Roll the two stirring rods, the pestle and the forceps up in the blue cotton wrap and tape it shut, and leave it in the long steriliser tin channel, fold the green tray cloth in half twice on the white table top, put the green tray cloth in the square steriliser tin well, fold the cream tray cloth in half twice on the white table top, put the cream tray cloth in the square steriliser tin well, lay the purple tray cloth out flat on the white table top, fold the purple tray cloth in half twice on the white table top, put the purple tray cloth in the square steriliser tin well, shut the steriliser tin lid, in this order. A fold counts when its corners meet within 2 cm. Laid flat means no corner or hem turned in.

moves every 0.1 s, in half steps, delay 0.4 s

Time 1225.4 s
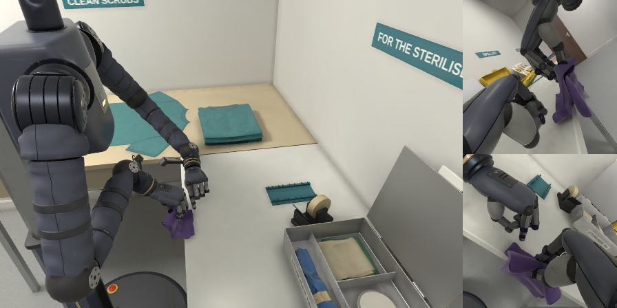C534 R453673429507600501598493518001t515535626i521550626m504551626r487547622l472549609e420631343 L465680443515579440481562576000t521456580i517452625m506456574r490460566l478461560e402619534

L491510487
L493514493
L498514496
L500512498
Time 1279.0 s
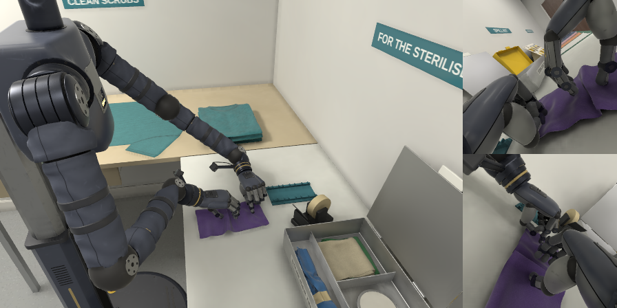C534 R492683438530595509592469526027t515528623i521569625m504570625r488570622l472572609e438631349 L515685444519582446472558577000t521456580i517453624m506456574r490460566l478461560e439616504

R491506495
R491506495t500493502 Li500501500
R490506497
R492506497t500492502
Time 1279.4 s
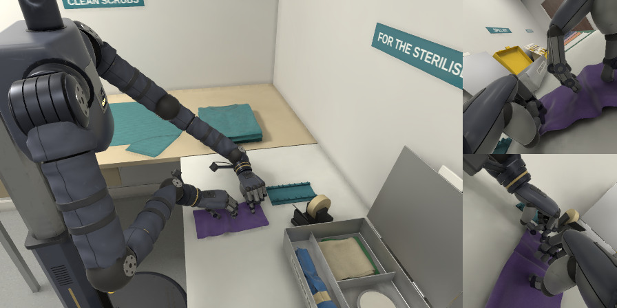C534 R490683438530595509592469526029t515526624i521569625m504570625r488570622l472572609e437631349 L515685444519582446471557577000t521456580i517450625m506456574r490460566l478461560e439616504

R494506497 Li500501499
Li500502499
Rt499491501
hold
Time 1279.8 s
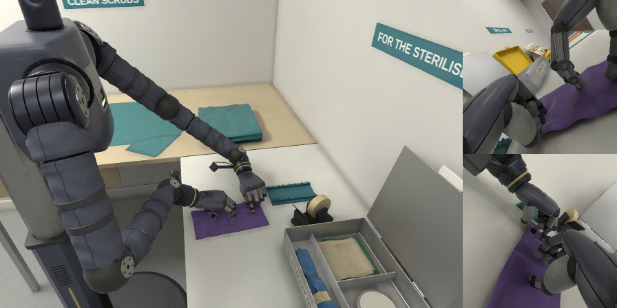C534 R488683437530595509592469526028t515526624i521569625m504570625r488570622l472572609e436631348 L515685444519582446471557577000t521456580i517451625m506456574r490460566l478461560e439616503

Rt499488501i500502500m500502500r500502500l500502500 Li500502500
R498504498 Li500503499
R498500498t499487500
R500498498
R502498498t500491500
R506498497497500506500t500495500 Li500502499
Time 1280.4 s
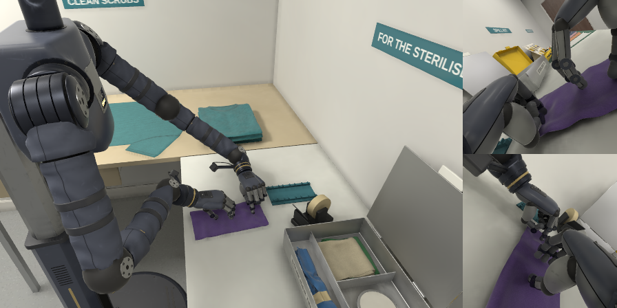C534 R488682437530595509592469526030t515525625i521570625m504570625r488570622l472573609e436631348 L515685444519582446472557577000t521456580i517451625m506456574r490460566l478461560e439616503

R510498499495500515500t500498500
R514498499494500519500t500500501 Li500503499
R516500498494500521500t500506500 Li500504499
R516502500494500521500t500508500
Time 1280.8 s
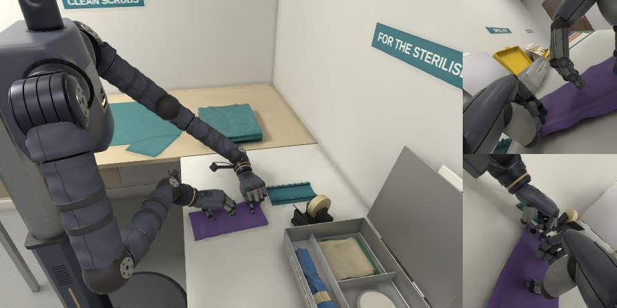C534 R488682437529595509592469526040t515516624i521571625m504572625r488572622l472574609e436631348 L515685444519582446472557577000t521456580i517453624m506456574r490460566l478461560e439616504

R514504501494500521500e531494511 Li500500499
R514504501494500519500 L500498502
R514504499496500517500 L500492502
R510504499497500514500 L500488502
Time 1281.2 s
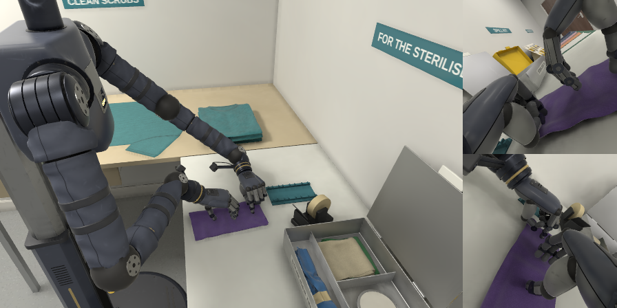C534 R490682437517598505595483526041t515515625i521571625m504572625r488572622l472574609e440630349 L515685444519582446472557577000t521456580i517454624m506456574r490460566l478461560e439616504

R508504499497500510500 L502484502
R502504500 L500484502
R500506500 L500488502
R500508500
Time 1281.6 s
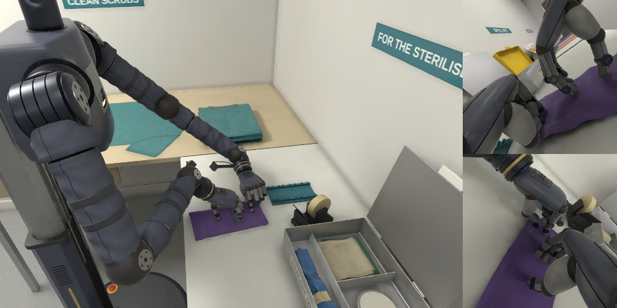C534 R493683436502600501596498527035t515522625i521571625m504572625r488572622l472574609e446629351 L515684444519582446471557577000t521456580i518455623m506456574r490460566l478461560e438616505

R500508500
hold
hold
R500508500
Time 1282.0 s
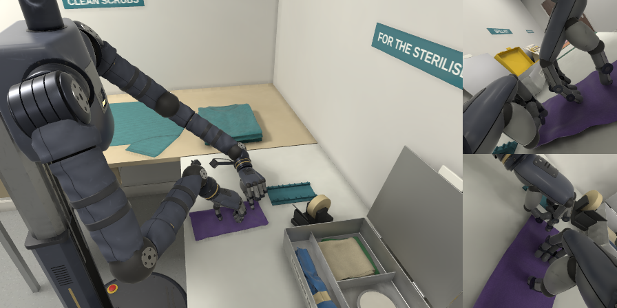C534 R493684436498600499596502527035t515522625i521571625m504572625r488572622l472574609e447629352 L515681445519582446471557577000t521456580i518455623m506456574r490460566l478461560e438615508

hold
Rt501501499m500501501
Ri500502501 L502500500
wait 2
Rm500502501
Ri501503500 L502500502
hold
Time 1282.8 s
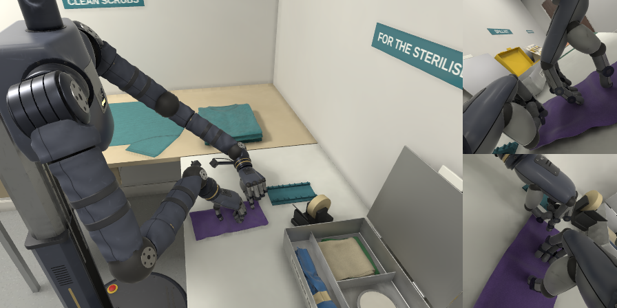C534 R494684436498600500596502527033t515522624i521570625m504570625r488572622l472574609e447629352 L515681445519582446472557577000t521456580i518455623m506456574r490460566l478461560e438615508

Ri501504500
Rt500500501m500503502 L502500500
Ri500503501
Rm500503501
Rm500503501
Rt500506500i500496500m500496500r500495500l500495500
Ri500495500
R498508498t500506500i500495500m500495500r500495500l500495500
Rt500504500i500495500m500495500r500495500l500495500
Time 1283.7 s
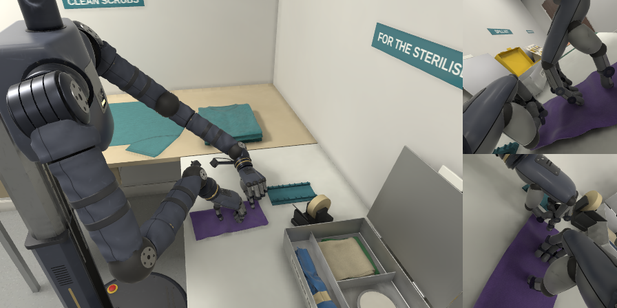C534 R494684436499600500596501527033t515523625i521572625m504571625r488572622l472574609e447629352 L515681445519582446472557577000t521456580i518455623m506456574r490460566l478461560e438615508

Rt500503499i500498500m500499500r500495500l500495500
Rt500508498i500496499m500498499r500495500l500495500
Rt500510497i500495498m500498499r500496500l500496500
Ri500496499
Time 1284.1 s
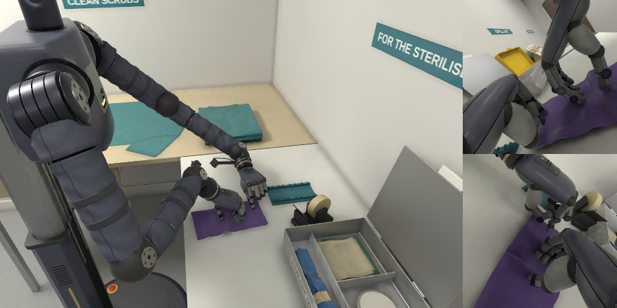C534 R494684436499600500596501527024t515528625i521568626m504567625r488567622l472569609e447629352 L515681445519582446471557577000t521456580i518455623m506456574r490460566l478461560e438615508

hold
hold
Rt500501500
hold
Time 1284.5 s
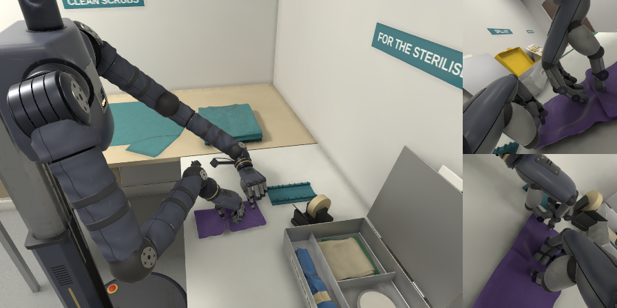C534 R494684436498600500596502527013t515536623i521563624m504564624r488561622l472563609e447629352 L515681445519582446471557577000t521456580i518455623m506456574r490460566l478461560e438615508

Ri500499500
Rt500501500m500499500l500499500
Rr500499500
hold
Rt500500501
R498504498t500499500
R498500500t500496501i500501501m500501501r500503500l500503500
R500496500t500492501i500503501m500502501r500505500l500505500
R500492502t500492502i500503501m500503501r500506500l501506500
R500490502t500494501
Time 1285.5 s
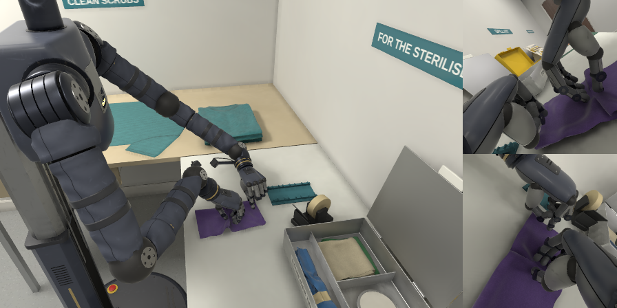C534 R494684436498600500596502527010t515538623i521562624m504562624r488559622l472561609e447629352 L515681445519582446471557577000t521456580i518455623m506456574r490460566l478461560e438615508

hold
Rl500501500
hold
hold
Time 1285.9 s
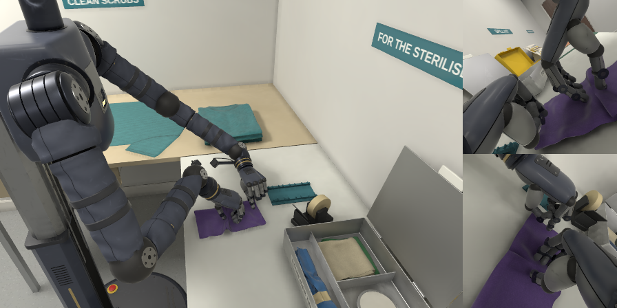C534 R494684436498600500596502527018t515531624i521564625m504564625r488564622l472566609e447629352 L515681445519582446471557577000t521456580i518455623m506456574r490460566l478461560e438615508

Rt500493500i500507500m500507500r500507500l500507500
Rt500487500i500513500m500512500r500511500l500512500
Rm500511500r500511500l500511500
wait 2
Rr500501500
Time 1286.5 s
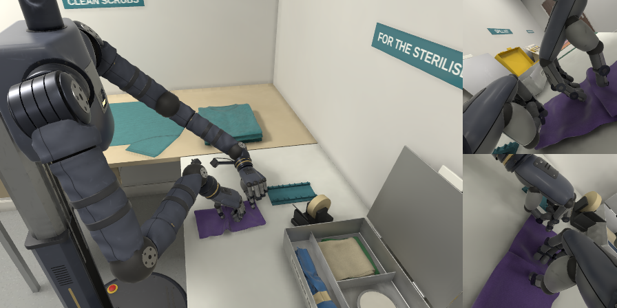C534 R494683437498600500596502527024t515527624i521566626m504567625r488567622l473569609e447629352 L515681445519582446471557577000t521456580i518455623m506456574r490460566l478461560e438615508

hold
hold
hold
hold
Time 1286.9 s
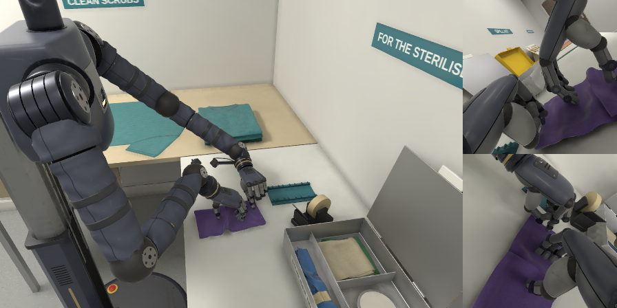C534 R494683437498600500596502527047t515516624i521578626m504578625r487578622l473580609e447629352 L515681445519582446471557577000t521456580i518455623m506456574r490460566l478461560e438615508

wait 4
R500504500t500503500i500499500m500499500r500498500l500498500
R500508500t500507500i500496500m500498500
R500510500t500502500i500498500m500499500
R500508498t500506499i500496499m500498499r500494500l500494500
R498508498t500498500i499500500m500499500r500499500l500499500
Ri500501500r500501500l500501500
Ri500501501
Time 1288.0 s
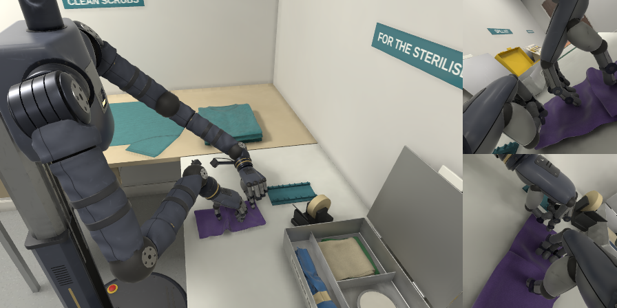C534 R494684437498600500596502527042t515519624i521576626m504577625r488576622l473578609e447629352 L515681445519582446471557577000t521456580i518455623m506456574r490460566l478461560e438615508

R498508498
hold
hold
Rt500504500i500496500m500496500r500495500l500496500
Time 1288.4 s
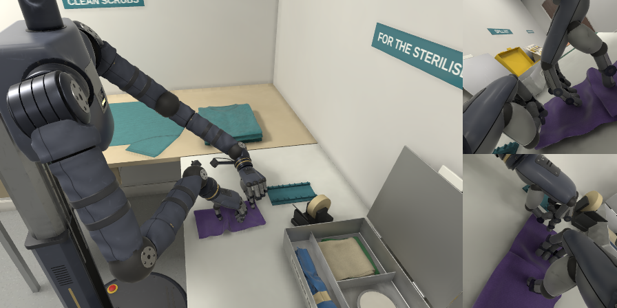C534 R494684437499600500596501527041t515519624i521575625m504575625r487575622l472577609e447629352 L515681445519582446472557577000t521456580i518455623m506456574r490460566l478461560e438615508

Rt500512500i500489500m500488500r500488500l500489500
Rt500504500i500497500m500499500r500494500l500494500
Rt500508499i500495499m500499500r500495500l500494500
Rt501509498i500494499m500499500r500495500l500495500
hold
Rm500497500
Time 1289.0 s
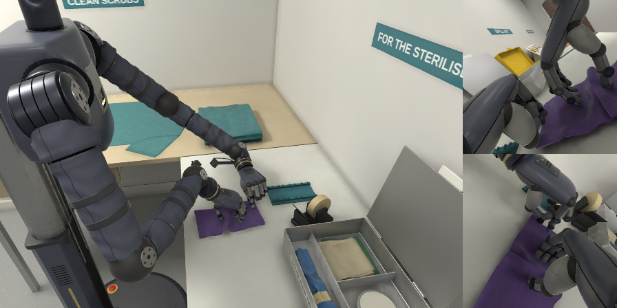C534 R494684437499600500596501527029t515525624i521569626m504568625r487569622l472571609e447629352 L515681445519582446471557577000t521456580i518455623m506456574r490460566l478461560e438615508

Rm500498500r500498500l500498500
Rt500502500i500498500r500498500l500498500
Rm500499500
Rt500503500i500497500m500499500l500498500
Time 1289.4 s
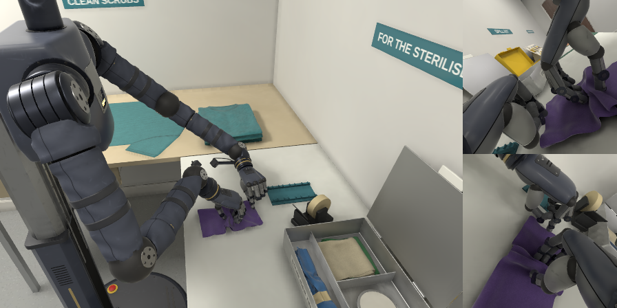C534 R494684437499600500596501527017t516533623i521564625m504567625r487563622l472565609e447629352 L515681445519582446471557577000t521456580i518455623m506456574r490460566l478461560e438615508

Rm500498500r500498500
Rt500503499l501498500
Ri500498499m500498500r500498500l501498500
Rt499501500i500498500r500498500
Rt499499500i500499500
Rt499499501i500500501l500499500
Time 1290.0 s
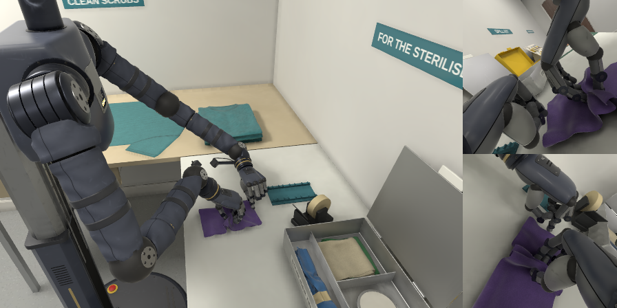C534 R494684437499600500596501527012t516536623i521561625m504564624r487560622l472562609e447629352 L515681445519582446471557577000t521456580i518455623m506456574r490460566l478461560e438615508

Rt500498501
Rt500498501i500501501
Rm500500501r500499500l500499500
Rt500501500i501500500
Rt500505499i500498499m500498500l500499500
Rt500506498i500497499r500499500l500499500
hold
Rt501504499m500499500
hold
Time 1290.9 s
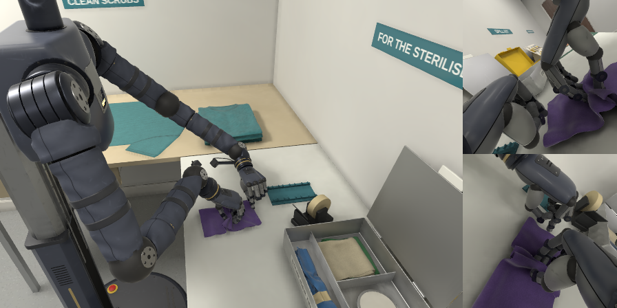C534 R494684437499600500596501527011t515534624i521559625m504562625r487557622l473559609e447629352 L515681445519582446471557577000t521456580i518455623m506456574r490460566l478461560e438615508

R498506498
R498504498t500504499m500499500r500499500l500499500
Ri500497500
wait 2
Rt501505499m500498500r500499499l500499500
Ri500497499
hold
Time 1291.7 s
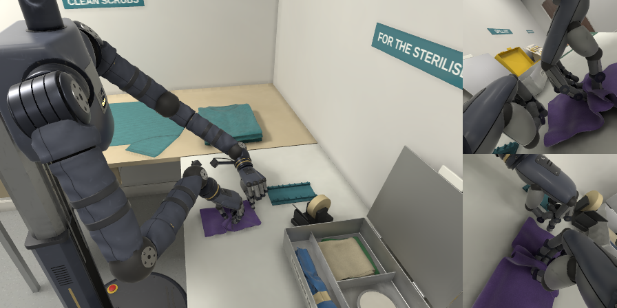C534 R494684437498600500596502527006t515538623i521558625m504560625r487556622l472557609e447629352 L515681445519582446471557577000t521456580i518455623m506456574r490460566l478461560e438615508

Ri500496499r500499500l500499500
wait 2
R498504500t500506498m500498499r500499500 L499494508
R498502500500500500500 L500488516
R498500500 L498482522502498500500
R498496498 L497480526502496500500
R500492498 L497478528500496500500
R500490500 L497478530500496500500
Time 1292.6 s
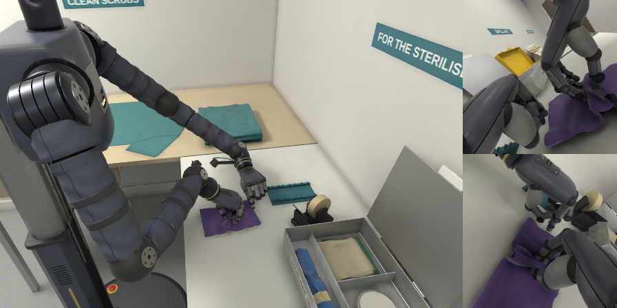C534 R494684437498600500596502527006t515537623i521557625m504559625r487554622l472556609e447629352 L515680446519582446471557577000t521456580i518455623m506456574r490460566l478461560e438615509

R500488500 L488484537502496502500
R500486500 L479492546502494502500
R500482500500500498500 L473494551502494500500
R500482500 L473494549502494500500
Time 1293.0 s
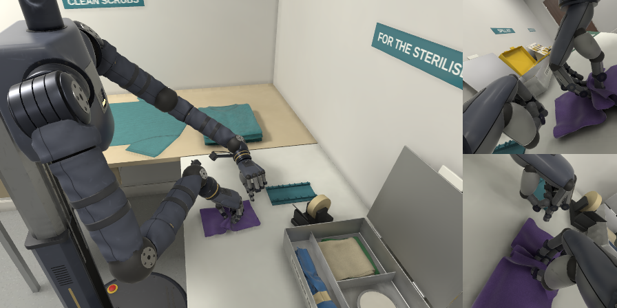C534 R494683436498600500596502527005t515538623i521557625m504559625r487554622l472556609e447629352 L515676451521582447470557577000t521456580i518455623m506456574r490460566l478461560e435613517

R500482500e510494497 L475494547502494502500
R500480500 L476496543500494502500
R500480500 L480496538500494502500
R500482500 L481496534502494500500
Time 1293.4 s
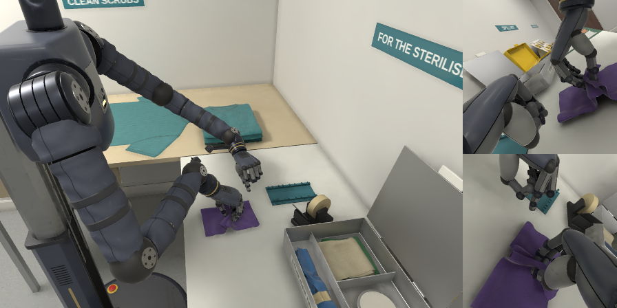C534 R494680436499600500596501527005t515538623i521557625m504559625r487554622l472556609e447629352 L511674461522584450466555576000t521456580i518455623m506456574r490460566l478461560e429612527

R500482500 L485496530
R500484498500500498500 L488498521500498500500
R500486500 L495500511
R500490500
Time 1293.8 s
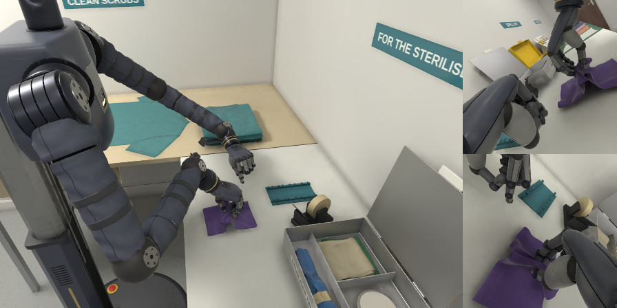C534 R494676437499600500596501527005t515538623i521557625m504559625r487554622l472556609e449628351 L506673471524584452462554575000t521456580i518455623m506456574r490460566l478461560e422610535

R500494500
hold
hold
hold
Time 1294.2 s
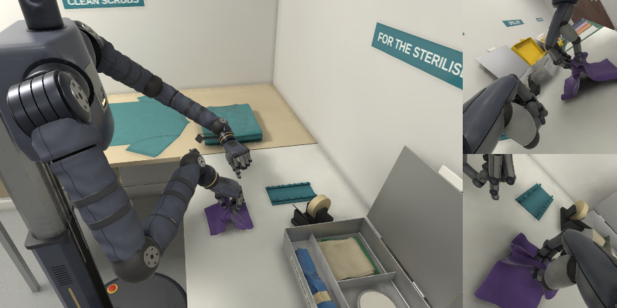C534 R494672436500600500596500527005t515538623i521557625m504559625r487554622l472556609e449628351 L504672476525585453460553575000t521456580i518455623m506456574r490460566l478461560e418609538

hold
L498500500
hold
L498500500
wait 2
R500490500502502498500
R500480500502502496500
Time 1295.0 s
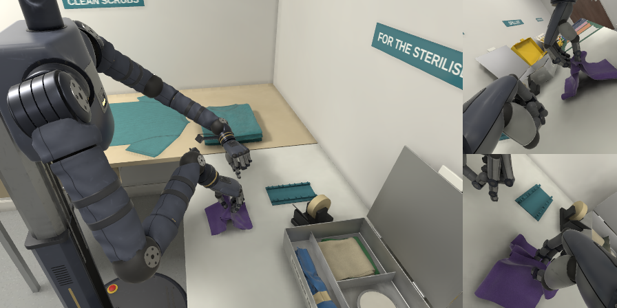C534 R494672436500600500596500527005t515538623i521557625m504559625r487554622l472556609e449628351 L504672476525585453460553575000t521456580i518455623m506456574r490460566l478461560e418609538

R500478500501502494500
R502478500501502492500
R502478500501502494500
R502478500501502494500
R502478500503502492500
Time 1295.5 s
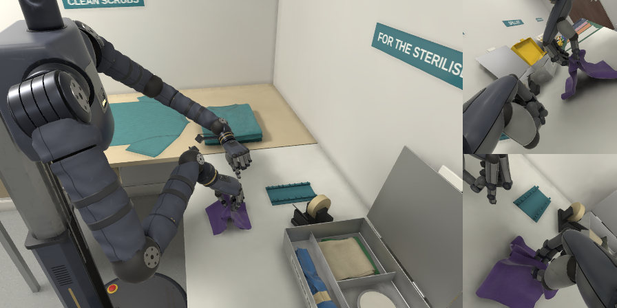C534 R494669437502600501597498526005t515538623i521557625m504559625r487554622l472556609e449628351 L504672476525585453460553575000t521456580i518455623m506456574r490460566l478461560e418609538

R500478500501502492500
R498480500501502494500
R498484502501500494500
R500486500501500494500
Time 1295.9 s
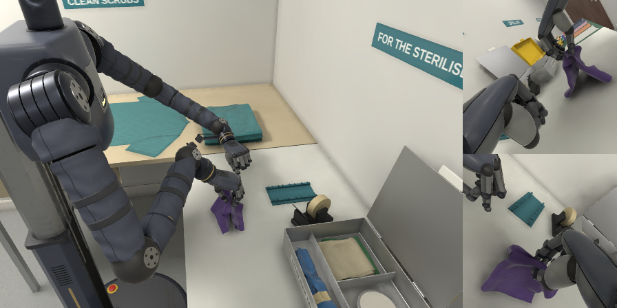C534 R495664437507600502597493524005t515538623i521557625m504559625r487554622l472556609e449628351 L504672476525585453460553575000t521456580i518455623m506456574r490460566l478461560e418609538

R500486500501502492500e504498496
R500486498503502492500
R498486498503502494500
R498488500501502494500
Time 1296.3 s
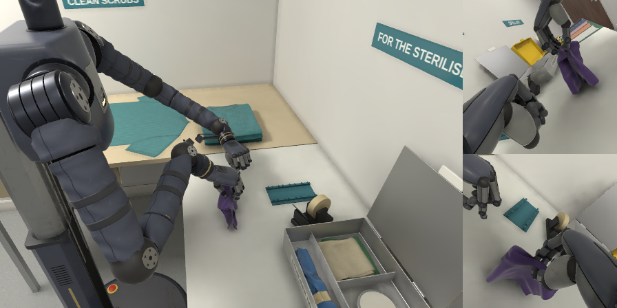C534 R495660437513599503596487523005t515538623i521557625m504559625r487554622l472556609e449628351 L503672476525585453460553575000t521456580i518455623m506456574r490460566l478461560e418609538

R498486500501502494500
R498486500501502494500
R498490500501502494500
R500494500
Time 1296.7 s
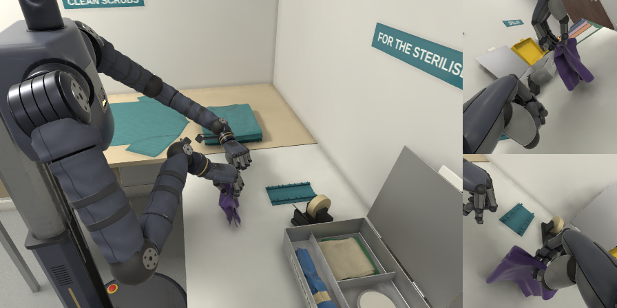C534 R495657436518598504596481522005t515538623i521557625m504559625r487554622l472556609e448628350 L504672476525585453460553575000t521456580i518455623m506456574r490460566l478461560e418609538

R500498500500500498500
hold
hold
hold
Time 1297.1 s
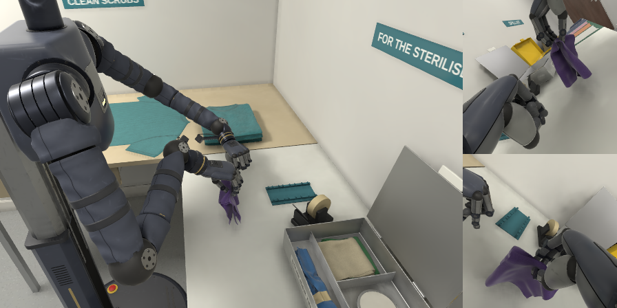C534 R495654437523597505595477520005t515538623i521557625m504559625r487554622l472556609e448628350 L504672476525585453460553575000t521456580i518455623m506456574r490460566l478461560e418609538

hold
hold
hold
hold
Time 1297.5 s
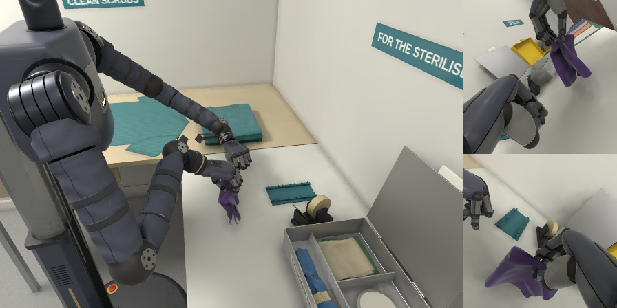C534 R495654437524597505595476520005t515538623i521557625m504559625r487554622l472556609e448628350 L504672476525585453460553575000t521456580i518455623m506456574r490460566l478461560e418609538

hold
hold
hold
hold
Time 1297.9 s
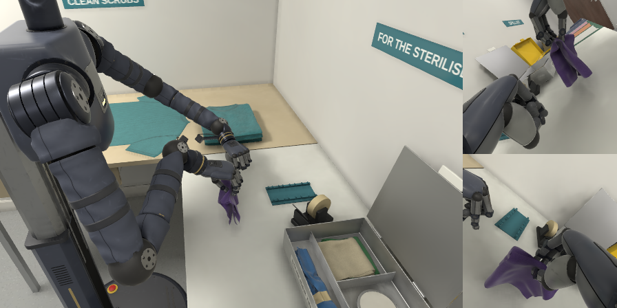C534 R495654437524597505595476520005t515538623i521557625m504559625r487554622l472556609e448628350 L504672476525585453460553575000t521456580i518455623m506456574r490460566l478461560e418609538

R498502500502500498500
R496506500501500494500
R494510499501500492500
R494512499501500492500
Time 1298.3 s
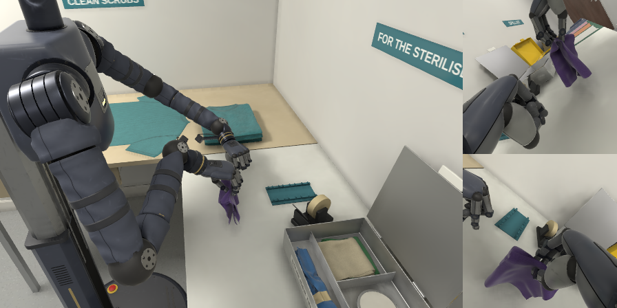C534 R495654437524597505595476520005t515538623i521557625m504559625r487554622l472556609e448628350 L504672476525585453460553575000t521456580i518455623m506456574r490460566l478461560e418609538

R496512498501500492500
R496510498501500492500
R494508499503500492500
R494510499503500492500
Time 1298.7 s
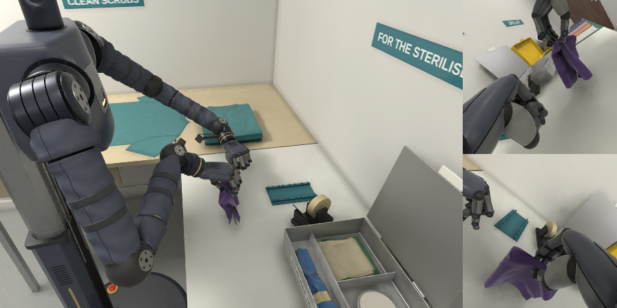C534 R494656437528596506594471520005t515538623i521558625m504559625r487554622l472556609e446628349 L504672476525585453460553575000t521456580i518455623m506456574r490460566l478461560e418609538

R490512497501500492500
R486512497501500492500
R481512496503500492500
R478512496503500490500
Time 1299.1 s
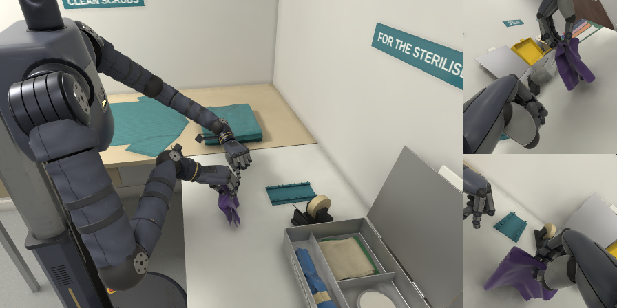C534 R493658437534594508592465519005t515538623i521558625m504559625r487554622l472556609e444629348 L504672476525585453460553575000t521456580i518455623m506456574r490460566l478461560e418609538

R476512496501500490500
R476512496501500492500e487502493
R475512495503500492500
R475514495503500490500
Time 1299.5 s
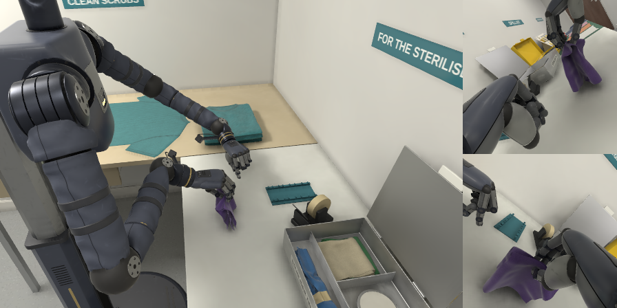C534 R490660436540591509589459519005t515538623i521558625m504559625r487554622l472556609e440629346 L504672476525585453460553575000t521456580i518455623m506456574r490460566l478461560e418609538

R474514497501500490500
R474512497501500492500
R476512496501500492500
R476514496501500492500
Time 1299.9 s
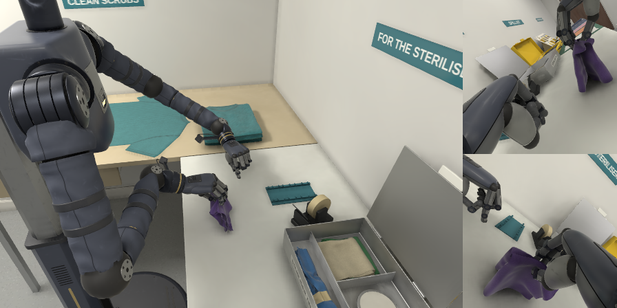C534 R485663435547588510586452518005t515538623i521558625m504559625r487554622l472556609e436630344 L504672476525585453460553575000t521456580i518455623m506456574r490460566l478461560e418609538

R475514495501500494500
R475514495503500494500
R475514495503500492500
R476514496501500492500
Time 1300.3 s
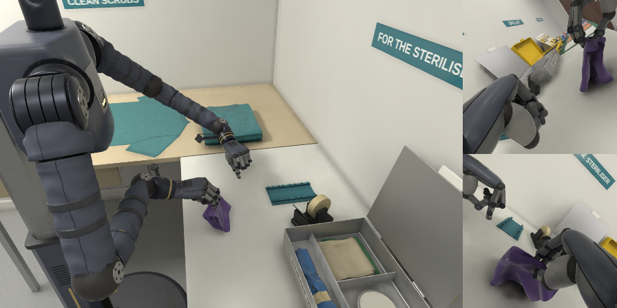C534 R480666434553584511582446518005t515539623i521558625m504559625r487554622l472556609e432630344 L503672476525585453460553575000t521456580i518455623m506456574r490460566l478461560e418609538

R476512496501500494500
R480510498501500494500
R490506499
hold
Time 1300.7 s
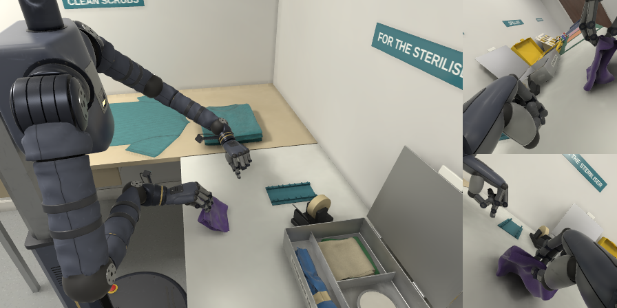C534 R474669433557581512579441517005t515539623i521558625m504559625r487554622l472556609e428631343 L504672476525585453460553575000t521456580i518455623m506456574r490460566l478461560e418609538

hold
hold
hold
L487502493498500500500
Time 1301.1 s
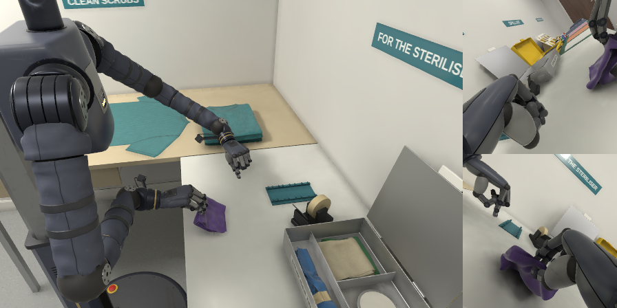C534 R471670433560579513577439516004t515539623i521558625m504559625r487554622l472556609e425631343 L504672476525585453460553575000t521456580i518455623m506456574r490460566l478461560e418609538

L472506485496502498500
R498500500 L458510480491502495500
L447514475489502493500
L441514474487504495500
L443514472487504495500
L443514472489502493500
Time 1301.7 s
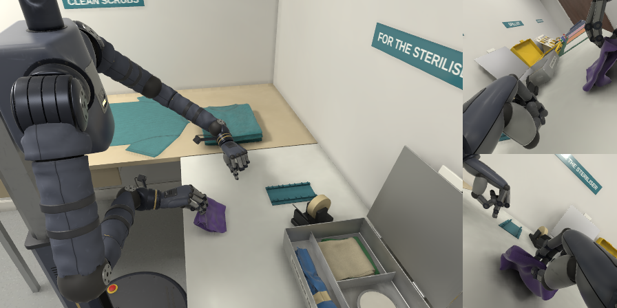C534 R471670433560579513577439516004t515539623i521558625m504559625r487554622l472556609e425631343 L501673474525584451461555574000t521456580i518455623m506456574r490460566l478461560e416610538

L445516472489502493500
L449516471487504495500
L457518470487504495500
L469520471491500495500
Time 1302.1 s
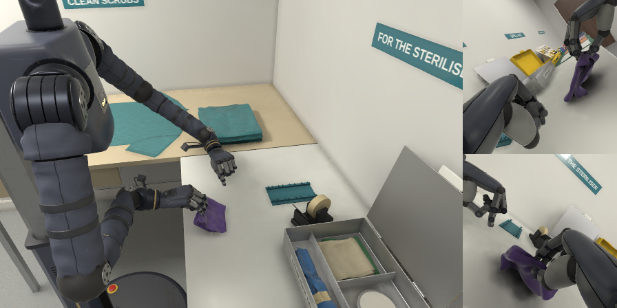C534 R471670433560579513577439516004t515539623i521558625m504559625r487554622l472556609e425631343 L488676468527578444465563570000t521456580i518455623m506456574r490460566l478461560e406615538

L477520470492500497500
L483518472492500497500
L485518473494500497500
L489516475496500498500
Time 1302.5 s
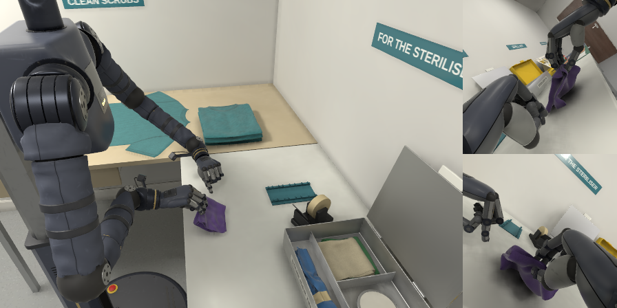C534 R471670433560579513577439516004t515539623i521558625m504559625r487554622l472556609e425631343 L477679462529571437470570565000t521456580i518455623m506456574r490460566l478461560e398620534

L495512474496500498500
L500506478
L502504480498500498500
L504502481
